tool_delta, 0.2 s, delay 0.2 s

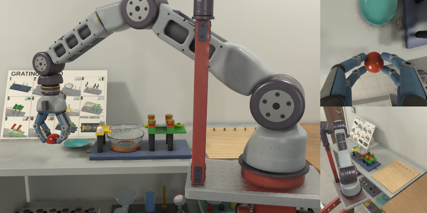R -357 359 1097, 0 100 0, 98 0 -18, 33, tips 18 -24 146, 18 25 146, -18 27 146, -18 -25 147. Base. Camera 1281, 0 22 97, 100 0 0

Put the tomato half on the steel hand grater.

R532555449499498447485t500504499i500494499m500495499r500506499 B500500500
